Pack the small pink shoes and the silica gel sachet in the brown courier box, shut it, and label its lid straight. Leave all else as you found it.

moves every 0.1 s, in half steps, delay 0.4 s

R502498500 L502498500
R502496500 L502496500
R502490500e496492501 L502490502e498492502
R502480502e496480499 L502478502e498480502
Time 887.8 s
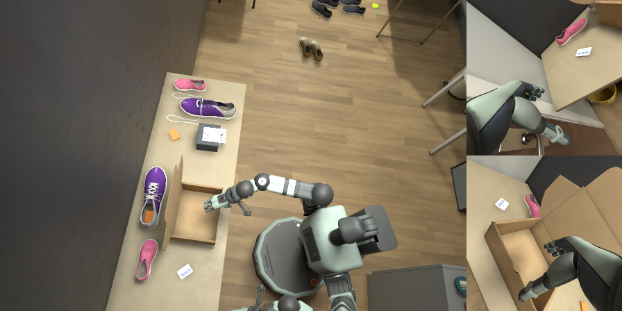C566 R514824329499600500402499480081t513490603i518589604m503590605r489590602e609773332 L533828229500600500598500520080t513510603i518411604m503411605r489410602e618785210

R502468502e496468499 L502468502e498468500
R503460503e496460499 L504460501e498462500
R504452501e498456502 L504452501e498456502
R502444500e497456503 L502444500e497454505
R502446500e497456503 L502446502e497454505
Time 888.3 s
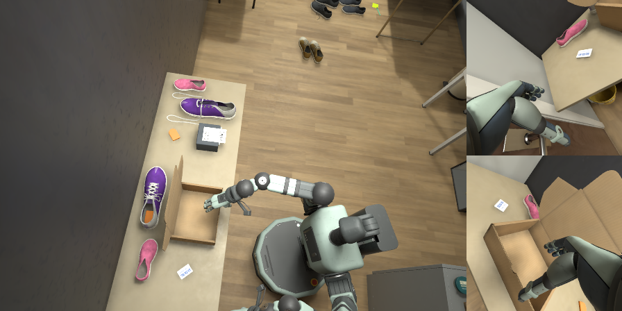C566 R514821329499600500402499480081t513490603i518589604m503590605r489590602e609771332 L532825229500600501598499520080t513510603i518411604m503411605r489410602e618783210

R502454502e496456501 L502452502e497456503
R502458502e496456499 L502456502e498456502
R502454500e496456501 L502454500e498456502
R502454500e496456499 L502456500e498458502
R503454503e496458499 L504454501e498458502
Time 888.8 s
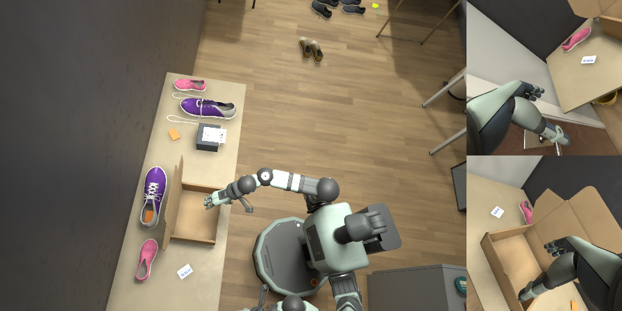C566 R514808329499600500402499480081t513490603i518589604m503590605r489590602e609760333 L533812229500600501598499520080t513510603i518411604m503411605r489410602e618772210

R503458503e496458499 L503456503e498458500
R502456500e496456501 L502454502e498458502
R502454500e496456501 L502454502e496456501
R502456502e496456499 L502456500e496458499
R503456503e496456499 L502456500e498458500
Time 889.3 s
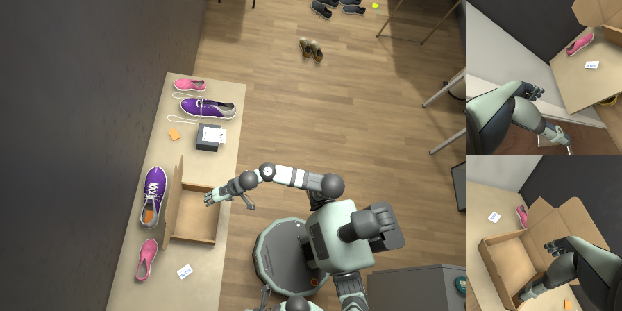C566 R514797329499600500402499480081t513490603i518589604m503590605r489590602e609748333 L533800229500600500598499520080t513510603i518411604m503411605r489410602e618760210

R504456501e496458499 L502456500e498456502
R502456500e496458501 L503456503e498456502
R502456500e496458501 L503456503e498458502
R502458502e496458501 L502458502e496460499
R502458502e496458499 L502456502e496458501
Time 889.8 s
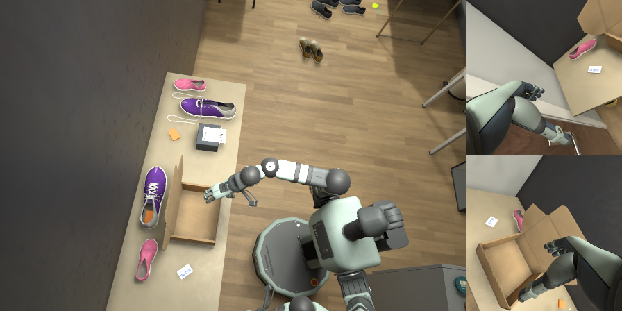C566 R514786329499600500402499480081t513490603i518589604m503590605r489590602e609737333 L532789229500600501598499520080t513510603i518411604m503411605r489410602e618749210

R502456502e496458499 L502454500e498458502
R504456501e496458499 L504454501e498458502
R504454501e498458502 L504456501e498458502
R504458501e496458501 L503460503e496460499
R502466502e495460497 L502468502e495462497
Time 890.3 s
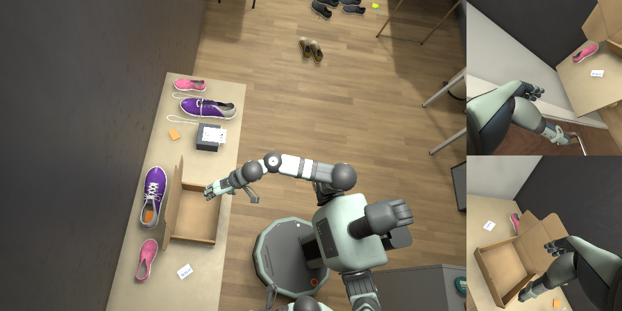C566 R514775329499600500402499480081t513490603i518589604m503590605r489590602e609726333 L532778229500600501598499520080t513510603i518411604m503411605r489410602e618738210

R502478502e493468496 L502478502e495470495
L502488500
R502496500
hold
hold
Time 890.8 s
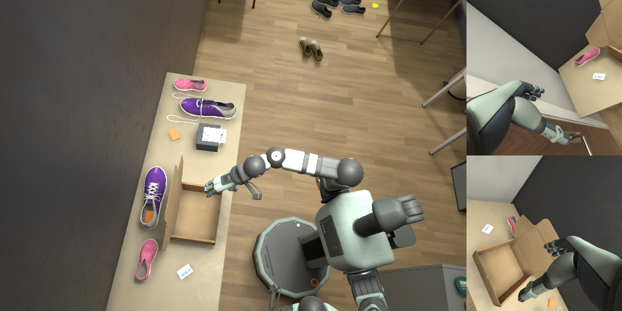C566 R514764329499600500402499480081t513490603i518589604m503590605r489590602e609714332 L533768229501600500598499520080t513510603i518411604m503411605r489410602e618727210

hold
B501499500
B506495499
B514487497
B525478495
B534470494
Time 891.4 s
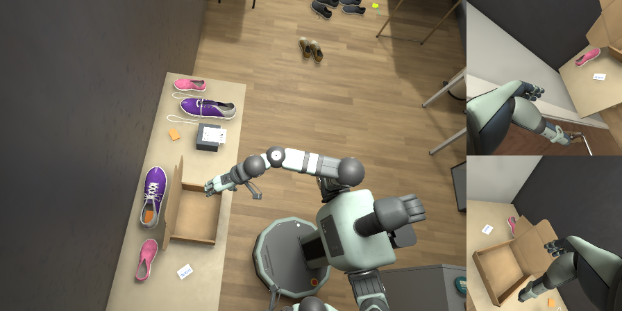C566 R514764329499600500402499480081t513490603i518589604m503590605r489590602e609712332 L533767229501600500598499520080t513510603i518411604m503411605r489410602e618725210

B541463493
B546459491
B549456490
B549456491
B547457492
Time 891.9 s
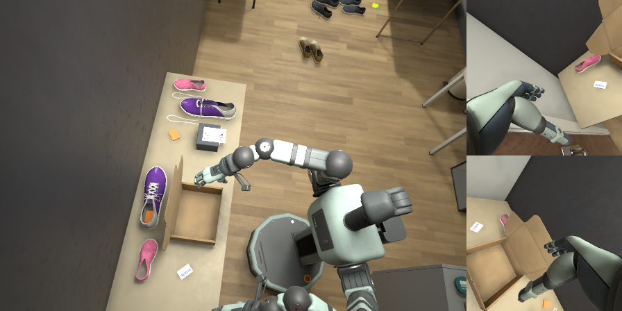C566 R502763338499600501402499481081t513490603i518589604m503590605r489590602e598712339 L519767238500600501598500518080t513510603i518411604m503411605r489410602e606725217

B543461492
B538467492
B530474494
B521481496
B511490498
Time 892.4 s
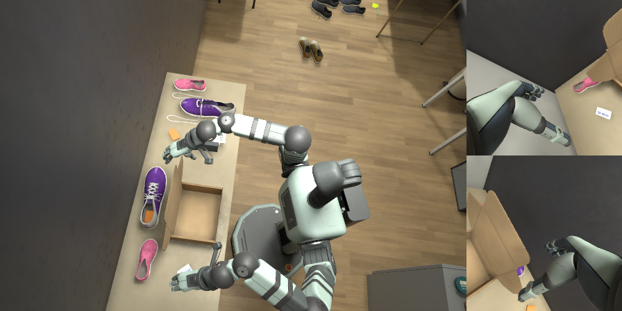C566 R474764361499600500401499485081t513490603i518589604m503590605r489590602e572712358 L487768260501600500599499515080t513510603i518411604m503411605r489410602e575725235

hold
hold
hold
hold
hold
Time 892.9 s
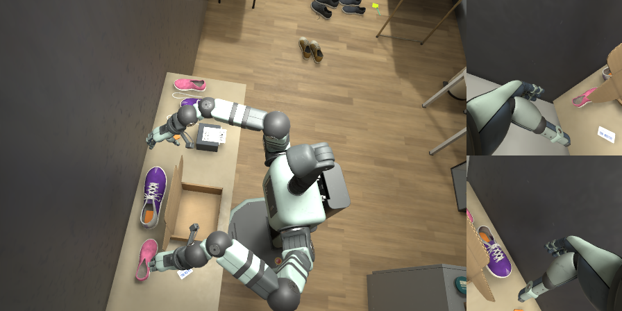C566 R460764373500600500401500486081t513490603i518589604m503590605r489590602e557712369 L472768272501600500599499514080t513510603i518411604m503411605r489410602e558725245

hold
hold
hold
hold
hold
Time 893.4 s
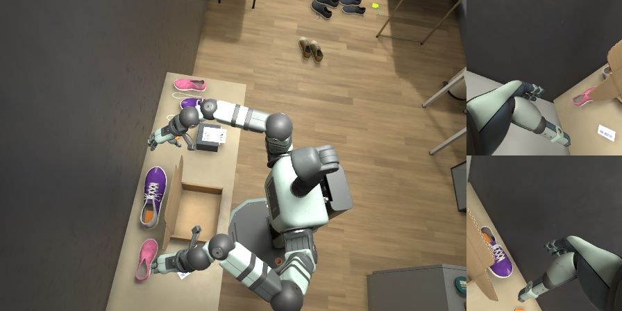C566 R461764371499600501401499486081t513490603i518589604m503590605r489590602e556712368 L473767270501600500599499514080t513510603i518411604m503411605r489410602e557725245

E497503
E480521
E454550
E429577
E420587
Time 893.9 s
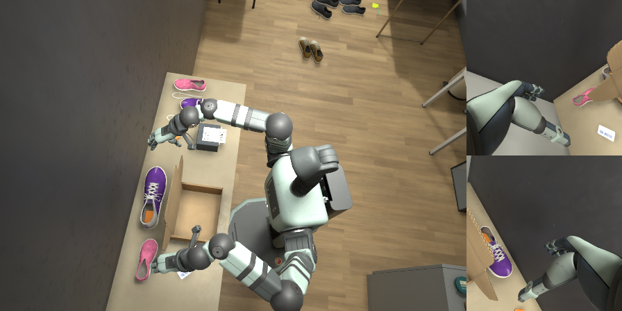C566 R462764371499600501401499486081t513490603i518589604m503590605r489590602e556712368 L474767270500600501599500514080t513510603i518411604m503411605r489410602e557725245

E433573
hold
hold
hold
hold
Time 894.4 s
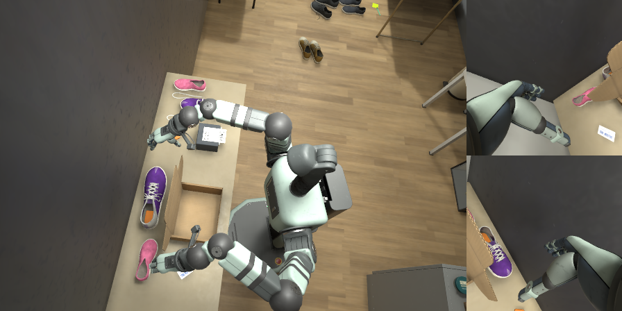C566 R462764371499600500401499486081t513490603i518589604m503590605r489590602e556712368 L474767271501600500599499514080t513510603i518411604m503411605r489410602e557725246

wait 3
R502500502
R498502502
R495508503498498500500e489498517
R491516506496498501500e489496531
R487524507494498499500e485496542
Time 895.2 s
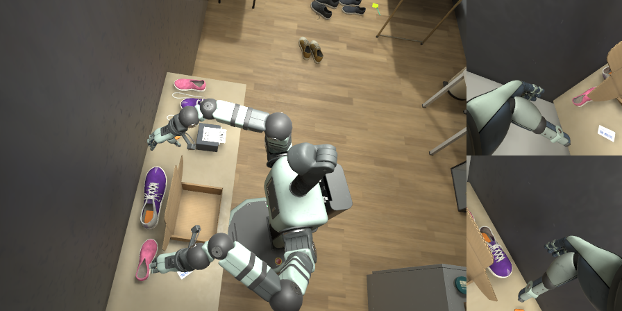C566 R462764371499600501401499486081t513490603i518589604m503590605r489590602e556712368 L474767271501600500599499514080t513510603i518411604m503411605r489410602e557725246

R483528508494498499500e479496554
R483532508494496499500e478498565
R485534507496496501500e477500573
R491536506496494501500e477506581
R495532505496494501500e477512587
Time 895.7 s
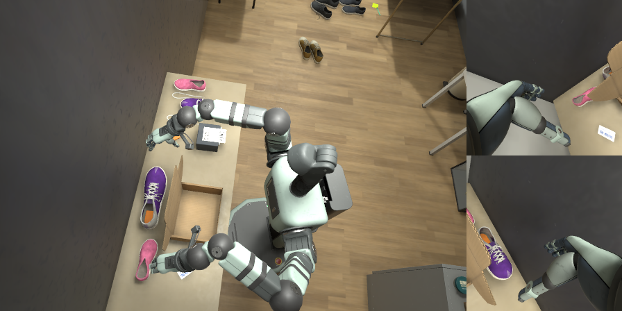C566 R459767372499600498401499485081t513490603i518589604m503590605r489590602e555712374 L474767270501600501599499514080t513510603i518411604m503411605r489410602e557725246

R501528506496494501500e476518594
R508520508498494500500e479524597
R518512514500492500500e481532597
R523506521502492500500e484540594
R529498526504494499500e488546591
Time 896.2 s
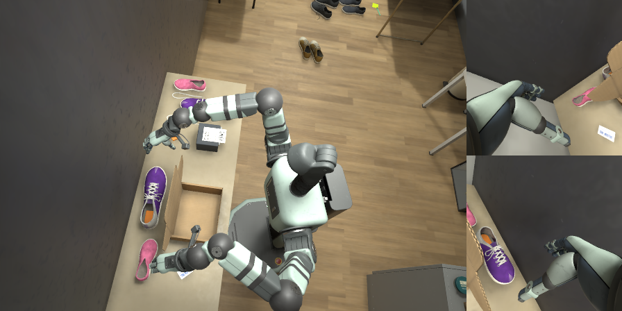C566 R455776373500600494402499481081t513490603i518589604m503590605r489590602e550712393 L474767271501600500599499514080t513510603i518411604m503411605r489410602e557725246

R532492534504494501500e490550584
R536490541504494501500e495550579
R539488547506494501500e499552570
R540490548506496499500e499550560
R537492547506496499500e501546549
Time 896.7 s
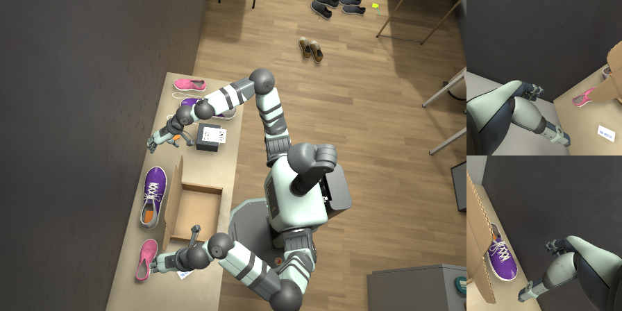C566 R459779377500600493403499475081t513490603i518589604m503590605r489590602e546721419 L474767271501600500599499514080t513510603i518411604m503411605r489410602e557725245

R532492544e503540540
R529494537504498499500e503532530
R523496528e502524520
R516498517504500499500e500514510
R508498506
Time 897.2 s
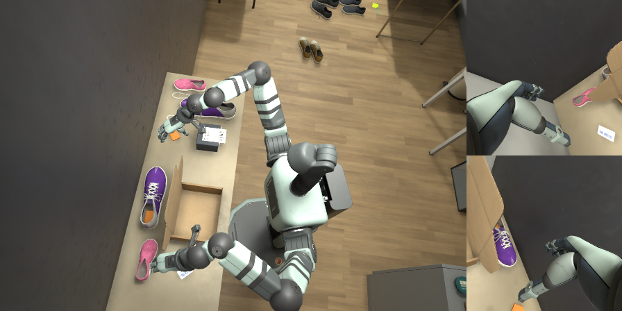C566 R468777389500600498405499470081t513490603i518589604m503590605r489590602e547734437 L474767271501600500599499514080t513510603i518411604m503411605r489410602e557725246

hold
hold
R504498499
Rt500501500i500499500m500499500r500499500 Lt500499500i500501500m500501500r500501500
R494508510500506502500t500504501i500496501m500496500r500496500 L498508500502502500500t500496501i500504501m500504500r500504500
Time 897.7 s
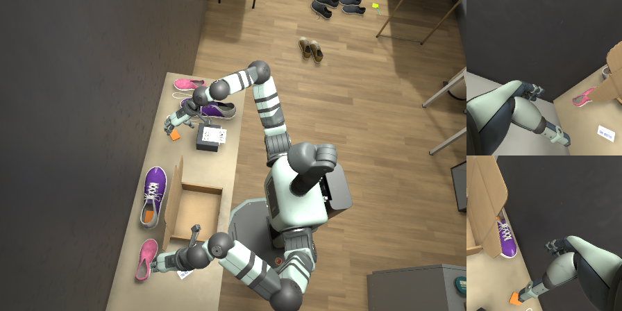C566 R473776396500600500405500469081t513490603i518589604m503590605r489590602e548740442 L474767271501600500599499514080t513510603i518411604m503411605r489410602e557725246

R481522525500514502500t500504501i500495501m500495500r500495500 L492520500504502501500i500505501m500505500r500505500
R465540545500524500500t500504501i500497501m500499500r500496500 L481536498508504500500t500494501i500506501m500505500r500505500
R454550560500532500500t500508501i500496501m500499500 L473546500512506499500t500496501i500502501m500501500r500504500
R454556570500536500500t500502500i500499500m500498500 L469552501514508499500t500488502i500505501m500502500r500503500
R460554577500538500500t500504501i500498500m500498500 L469552501515508501500t500499500i500501500m500502500
